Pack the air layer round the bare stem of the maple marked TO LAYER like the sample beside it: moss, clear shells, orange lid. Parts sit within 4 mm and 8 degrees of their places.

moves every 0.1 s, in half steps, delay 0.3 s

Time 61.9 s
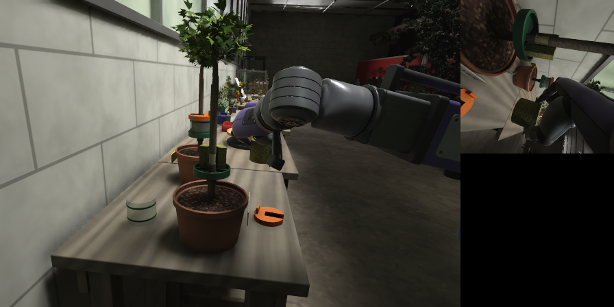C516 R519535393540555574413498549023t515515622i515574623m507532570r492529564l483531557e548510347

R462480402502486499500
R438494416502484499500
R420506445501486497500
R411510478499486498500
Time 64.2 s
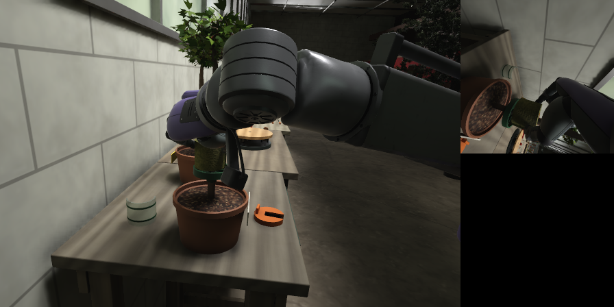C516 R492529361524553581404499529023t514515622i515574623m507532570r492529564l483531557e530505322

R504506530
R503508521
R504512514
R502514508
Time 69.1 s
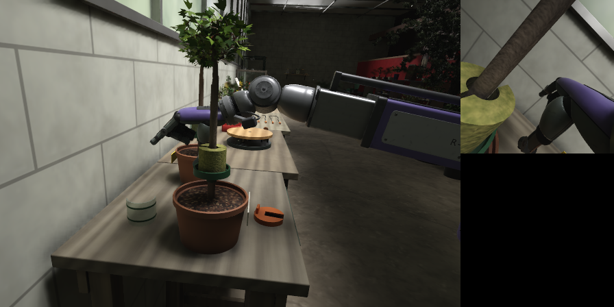C516 R471543393456590501410456495057t515495622i515600620m506536587r491532579l482532570e544513390

R467524498472478479500
R469524499475478477500
R469524499479478475500
R470524501481478472500
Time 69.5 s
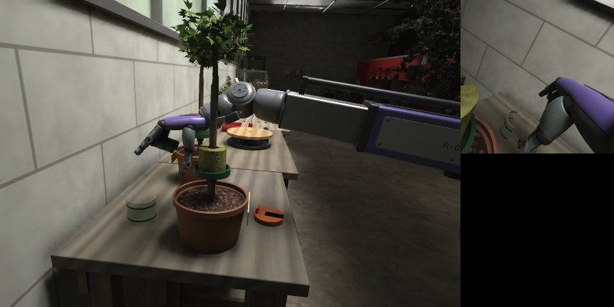C516 R464548392465590474408462492057t515495622i515599620m506536587r491532579l482532570e532517401

R470524501486478469500
R472524500489478469500
R476522498493480472500
R478520499494480473500
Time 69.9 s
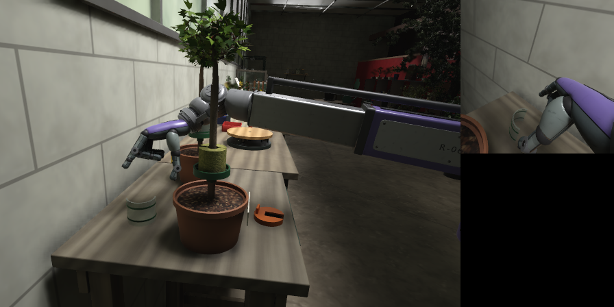C516 R458554391487590458404478482057t515495622i515599620m506536587r491532579l482532570e516518411

R484514500497486479500
R489510502498490485500
hold
hold
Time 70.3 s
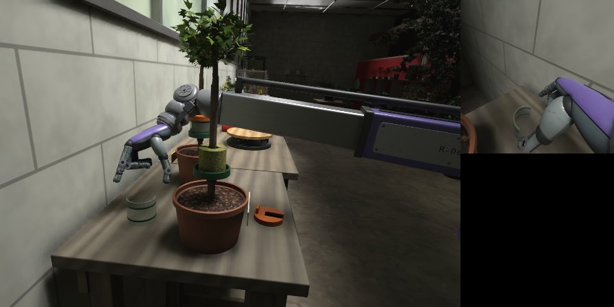C516 R454558390511587453405495469057t515495622i515599620m506536587r491532579l482532570e499519417

hold
hold
hold
Rt500499500i502500500m500502504
Rt500498500i504502500m499512519
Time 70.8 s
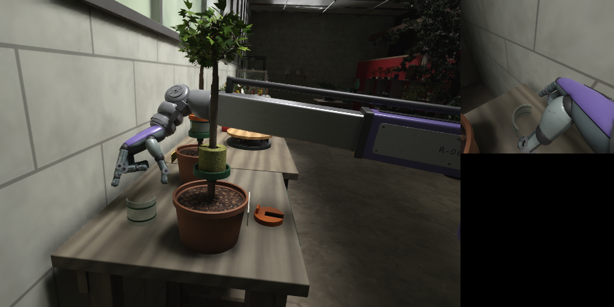C516 R453560390517587453406500466057t515495622i515599620m506536587r491532579l482532570e493519418

Rt500496500i506503500m499534533
Rt500496500i506504499m500553531
Ri505502500m501551518
Rm502538505
Rm501519500
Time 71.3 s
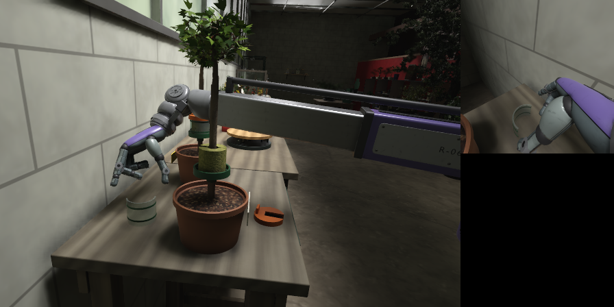C516 R453560390517587453406500466072t515492622i520602620m505557613r491532579l482532570e493519418

Rm500509499
R502500499t500501500i500499501m500500499
R505512493500502500500t500505499i500496501m500496499
R507526484500506500500t500504500
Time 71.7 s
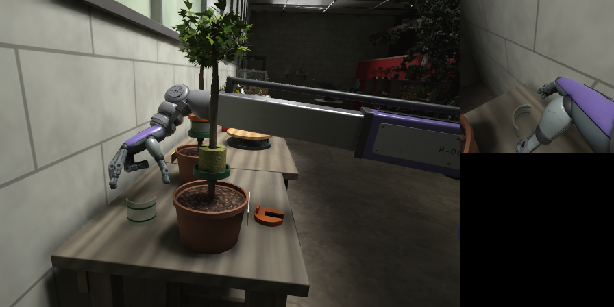C516 R453560390517587453406500466093t515491622i524603619m506603624r491532579l482532570e493519418

R510534481500506500500t500504500i500497501m500495500
R509534479500506500500t500505500m500495500
R508528482m500494500
R507524484t500504500i500497501m500495500
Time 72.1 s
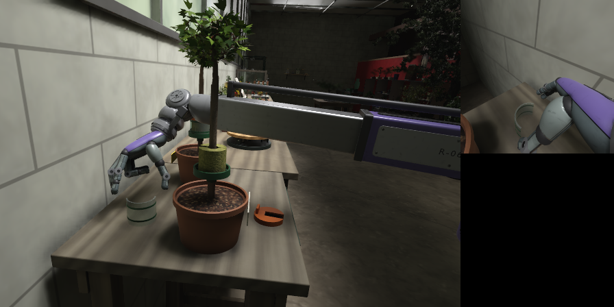C516 R453563388516587452405500468090t515495622i524599620m506600623r491532579l482532570e494522417

R507516492t500505500i500496501m500495500
R504508495i500496501m500495500
Rt500504500i500496501m500495500
Rt500504500m500495500
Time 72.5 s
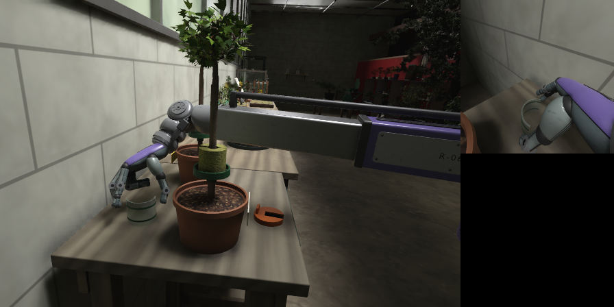C516 R454569385515586452405500470081t515500622i524597621m506594623r491532579l482532570e496528413

Ri500497501m500495500
Rt500503500i500496501m500495500
Rt500503500i500495501m500495500
Rt500503500i500495500m500495500
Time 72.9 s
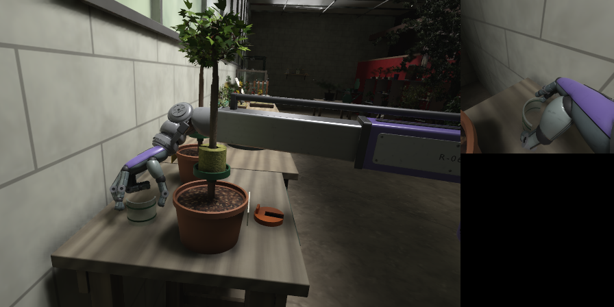C516 R455570384515586452405500470070t515505622i524593622m506588623r491532579l482532570e497529412

Rt500503500m500495500
Rt500501500i500496500m500499500
Rt500498500i500494500m500501500
Ri500493500
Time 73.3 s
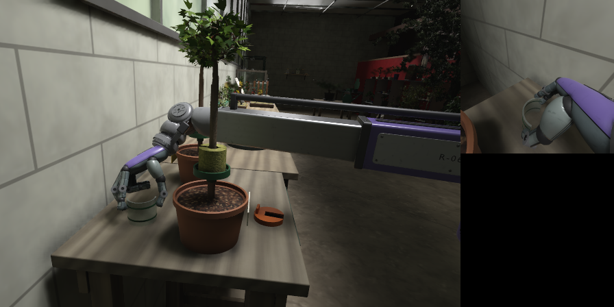C516 R455570384515587452405500470062t515508622i524587623m506582623r491532579l482532570e497529412

Ri500494500
Ri500494500
Ri500494500
Ri500499500
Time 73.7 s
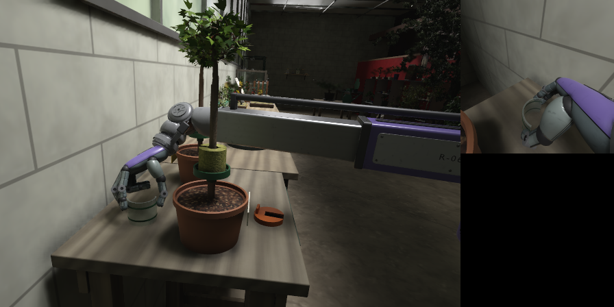C516 R455570384515587452405500470060t515506622i524580623m506583623r491532579l482532570e497529412

Rt500506500m500497500r500499499
Rt500512499i500498500m500495499r500499496l501500497
R503494501t500514499i499494500m500494499l502499496
R503488501t500511499i499492500m500494499r500499496
R503484501t500512499i499489499m500491499r500499496l502499496
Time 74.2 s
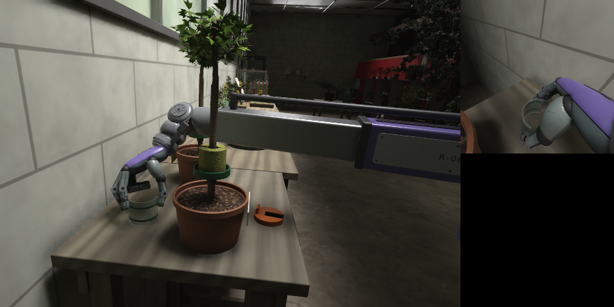C516 R455570384515587452405500470059t515506622i524577623m506583623r491532579l482532570e497529412

R501484502r500499496l501499496
Rt501513498m500493499r500499496l501499496
R503494501t501514498i499493499r500499496l501499496
Rr500499496
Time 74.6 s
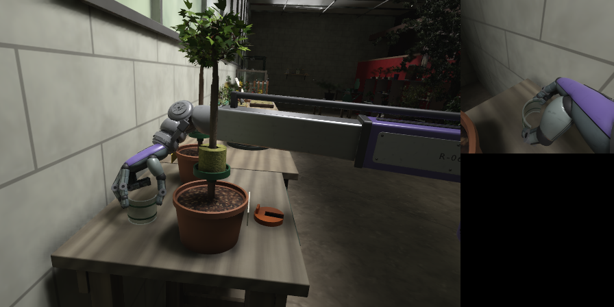C516 R455569384515587452405500470055t515509623i524577623m506581623r492530575l483531566e497527412

hold
Rr500499496l500501499
R507494505500502500500
R518486515i500492500r500500496l500501499
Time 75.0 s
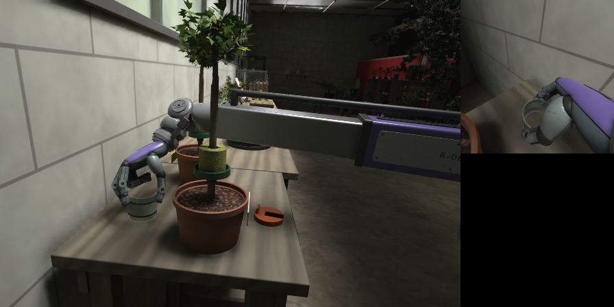C516 R455567384515587452405500470054t515509623i523576623m506580623r492529570l484530560e497526412

R534474527
R547462537500502500500r500500496l500501499
R556458544
R558456548500502500500
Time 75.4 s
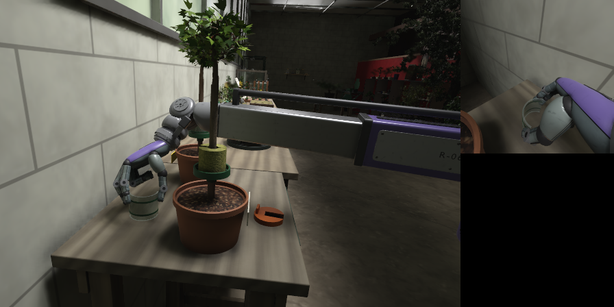C516 R456567385515587452404500471054t515509623i524577623m506580623r492528567l483530558e498526413

R559460547500502500500
R562462547500504500500
R565466548
R566472550499502498500
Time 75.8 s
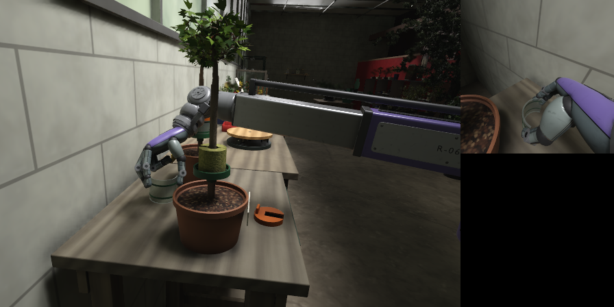C516 R466559394514587452404500472054t515509623i524577623m506580623r492528565l483531557e508519419

R566478550499502498500
R568484551500502500500
R570492554500504500500
R572498557
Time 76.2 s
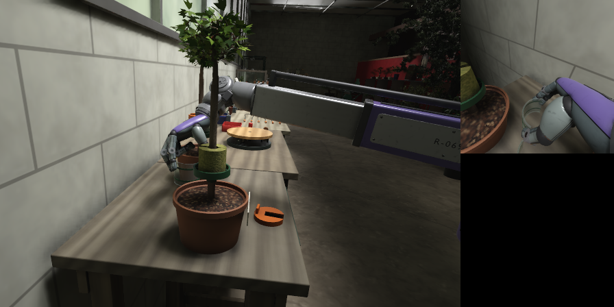C516 R479553403513587452403500475054t515509623i524577623m506580623r492528565l483531557e521514427

R568502558500502500500
R562504559502502499500
R558506561
R558508568501502497500
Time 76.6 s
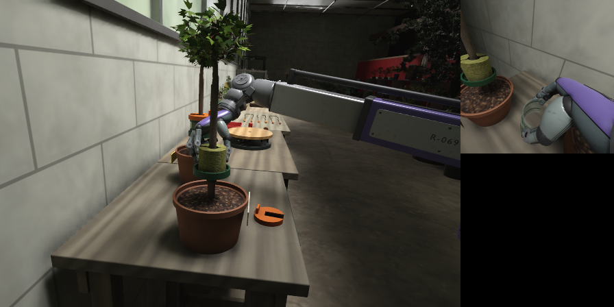C516 R492551414511586451403500477054t515509623i524577623m506580623r492528565l483531557e534513435

R556510574499502498500
R552512574
R546516572502502499500
R540518569502502499500
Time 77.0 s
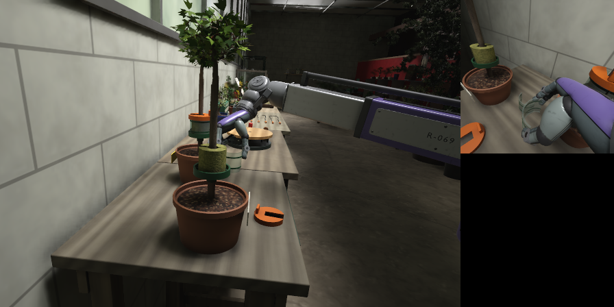C516 R505552427511587451402500479054t515509623i524577623m506580623r492528565l483531557e545514445

R533522569501502497500
R525528567501502497500
R514540561
R505550548i498491499r500501498
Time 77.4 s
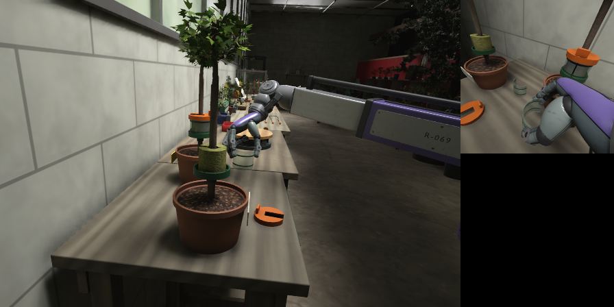C516 R514556441510587451402501480054t515509623i524577623m506580623r492528565l483531557e553516457

R498550533501500497500
R497544515
R499530503
hold
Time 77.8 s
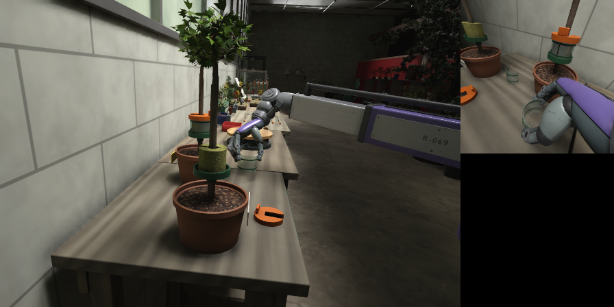C516 R517564454511586451402502481054t515509623i524577623m506580623r492528565l483531557e555523468

hold
hold
R502498499t500507499i500496500m500497500r500500499
Rt501500500i500501500m501500500r500500501l500500501
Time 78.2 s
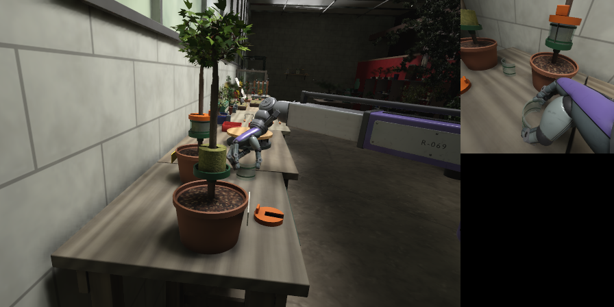C516 R517570456512586451402503481054t516509623i523577623m506580623r492529564l483531557e555528470

Rt500499500m500501500r499500500l499500500
R500498500r500500499l500500499
Rt499499500i499500500m499501500r500500499l501500500
Rt500499500i500501500m500501500l501500500
R503496501t500495499i500505500m500505500r500500501l500500501
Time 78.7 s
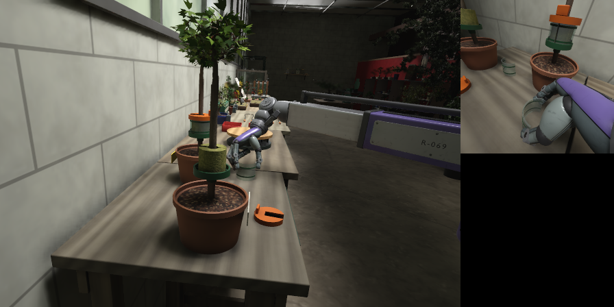C516 R517570456512586451402503481057t516508623i524579623m507582623r492529565l482531557e555528470

R501492502t499493499i500512500m500508500r500501507l500499505
R499478510t499492499i500514499m500510500r499501506l500500509
R498466517500502500500t499493499i500513498m500511500l500501510
R505460525500510500500t500493500i501510498m500511500r499501507l500501507
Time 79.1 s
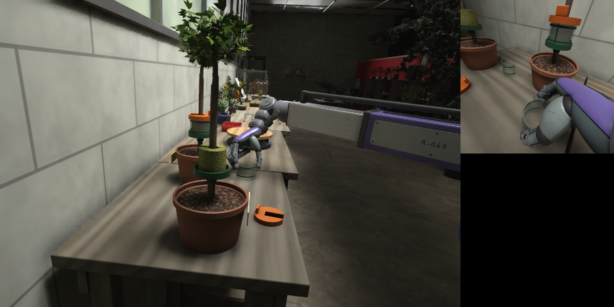C516 R517570456512586451402503481063t516505623i523582623m506585623r492529565l483531557e555528470

R514462529502518499500t500496500l500501504
R521468525501528497500i500503499r500501504
R526480517500536496500m500501500r500501502l500501502
R522488506500540496500t500501500r500501502l500501502
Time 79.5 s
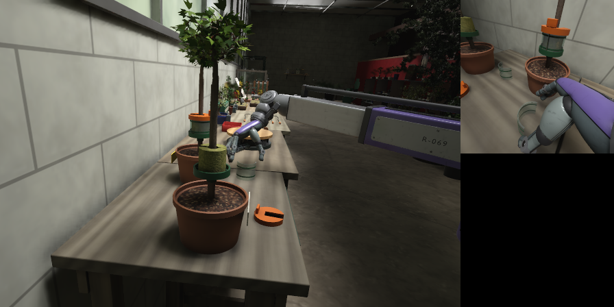C516 R517564460510586451401503485087t515495622i524598621m506598623r491530574l482531566e555523473

R514488501501540497500l500501503
R507490496501540497500l500500502
R503492494501540497500
R503494489501540497500
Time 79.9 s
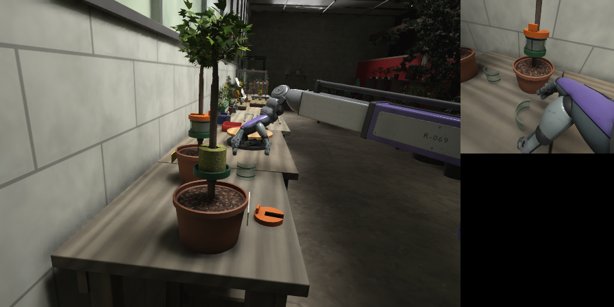C516 R521560463500586449401506510090t515495622i524599620m506600623r491531578l482532569e564519470

R502494487501542497500
R502494487500542500500
R504494486500540500500
R505496488500540500500
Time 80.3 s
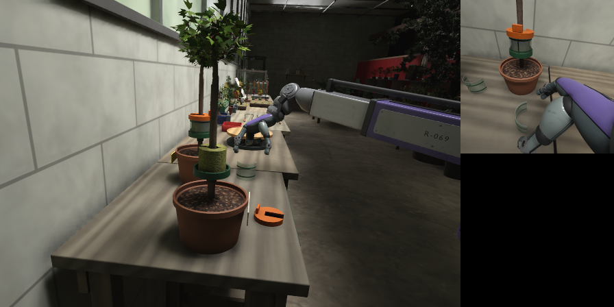C516 R521559462488586451408508537089t515495622i524599620m506600623r491532578l482532570e570517461

R505498488501540497500
R505498488502540499500
R505498488500540500500
R506498487500542500500
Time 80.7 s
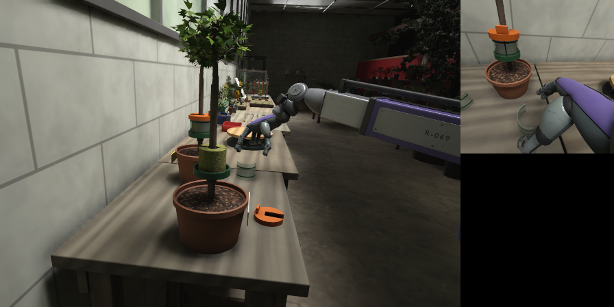C516 R521558460475586457422509562089t515495622i523599620m506600623r491532578l482532570e574517449

R505498485500542500500
R505498488501540502500
R505498488501540502500
R505500488501540502500
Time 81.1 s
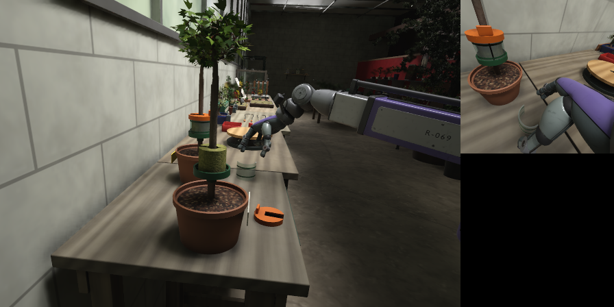C516 R521558457464587466444509582089t515495622i523599620m506600623r491532578l482532570e576517438

R505500488501540502500
R505500488501540502500
R506500490503542501500
R504500491504542502500
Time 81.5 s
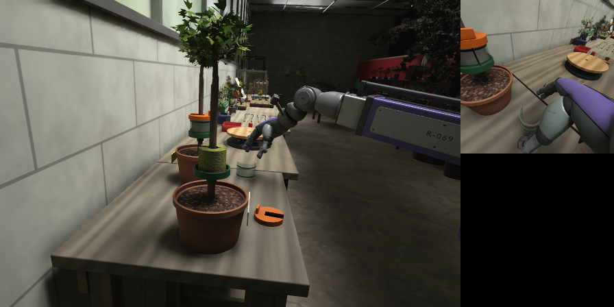C516 R522558456455586478468508595089t515495622i523599620m506600623r491532578l482532570e576517427

R504500491502540503500
R504500491502540503500
R502502492504540502500
R502502492504540502500
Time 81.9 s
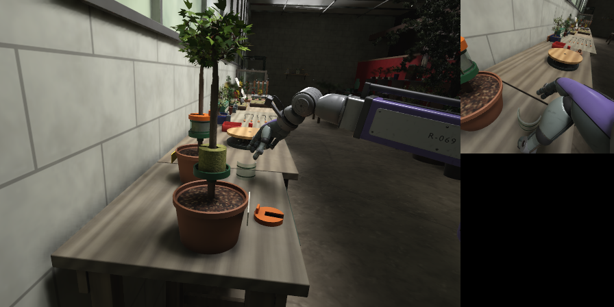C516 R522558454449586493497506600089t515495622i523599620m506600623r491532578l482532570e573518417

R500502493505540504500
R500500493505542504500
R499502491505540504500
R499502491505540504500
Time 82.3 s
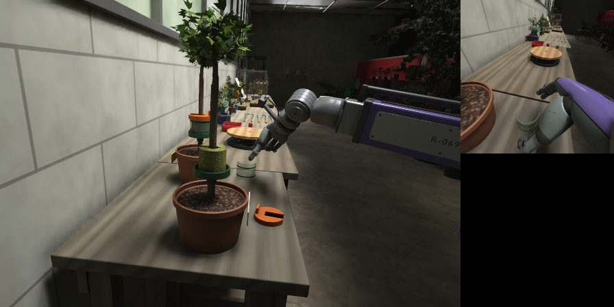C516 R523558453448585510524504597089t515495622i523599620m506600623r491532578l482532570e568519409

R499504491505540504500
R498504489506540503500
R497504490506540503500
R496504489507540505500
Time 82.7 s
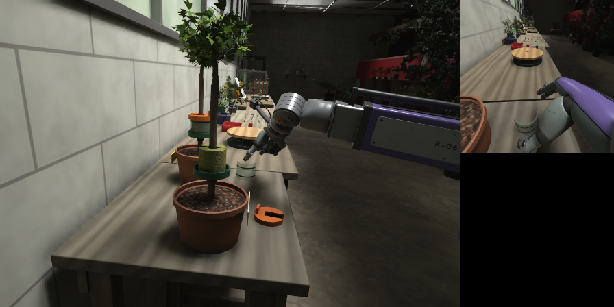C516 R523559452450582528551502586089t515495622i523599620m506600623r491532578l482532570e560521403

R497504490507540505500
R496506489507540505500
R494506490507540505500
R491504489507540505500
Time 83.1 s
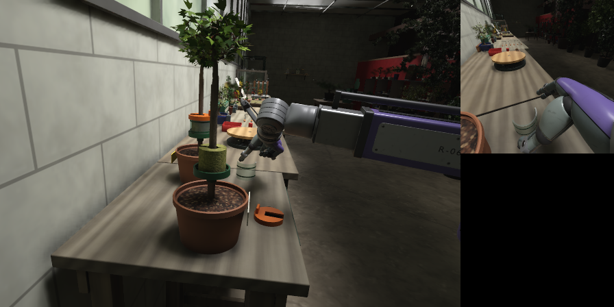C516 R522560450458579545573500569089t515495622i523599620m506600623r491532578l482532570e550523399

R491504489506540503500
R491506489508540502500
R493506488509538504500
R493506488509536504500
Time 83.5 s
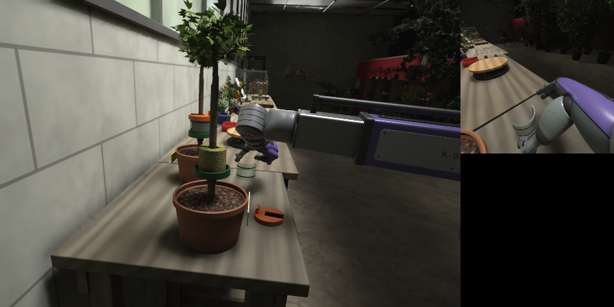C516 R521560448470575559589500546089t515495622i523599620m506600623r491532578l482532570e538526396

R494504490506532503500
R493502492505524501500
R497502495504518502500
R499500498
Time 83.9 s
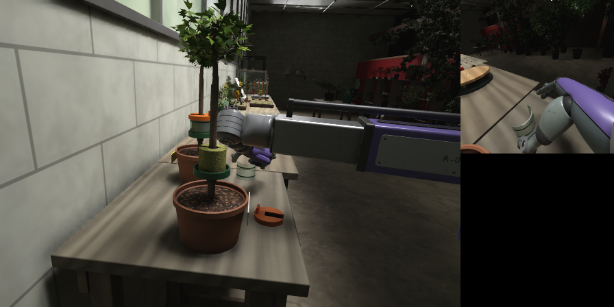C516 R520562446485570570598500521089t515495622i523599620m506600623r491532578l482532570e526529396

hold
hold
hold
R501510513500502500500t500503500i500501500m500497500
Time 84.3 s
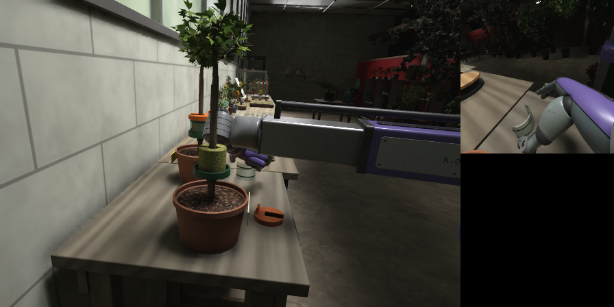C516 R519562445492568573599501510089t515495622i523599620m506600623r491532578l482532570e520531397

R498522524500504500500t500505500i501500500m500496500
R496528533500506500500i500499500m500496500
R498526533t500505500i500498501m500495500
R499524531499502498500t500505500i499500500m500495500
R500520523i500501500m500495500
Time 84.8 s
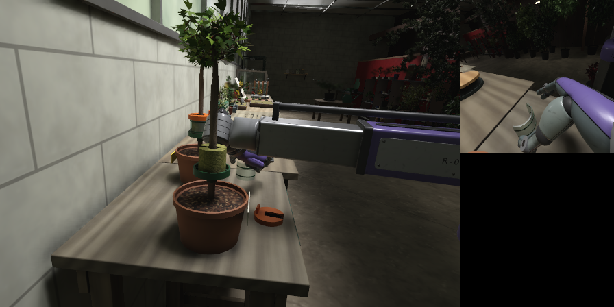C516 R519564448493568573600500509086t515498622i524600620m506598623r491532578l482532570e519532399

R499512514500502500500t499504500i500497501m500495500
R502506508i500496501m500495500
R502502503t500503500i500496501m500495500
Rt500502500i500496501m500495500
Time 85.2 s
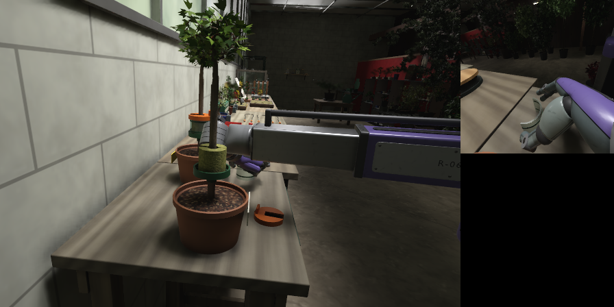C516 R518570454495568573600499507077t516503622i523599621m506592623r491532578l482532570e517537405

Rt500502500m500495500
Rt500502500m500495500
Rt500502500i500496501m500495500
Rt500502500i500495501m500495500
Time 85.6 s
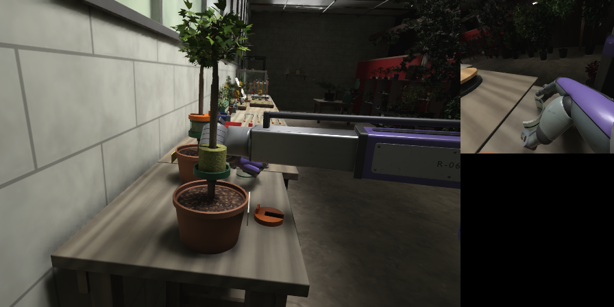C516 R518571455496568573600500506069t515506622i523595622m506586623r491532578l482532570e517538406

Rt500503500i500495501m500495500
Rt500498500i500496500m500499500
hold
Ri500497500
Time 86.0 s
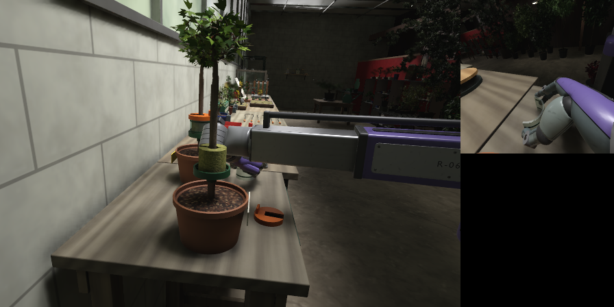C516 R518571455496568573600500506062t515508622i523590623m506581623r491532578l482532570e517538406

Ri500495500
Ri500494500
hold
R503496501i500495500
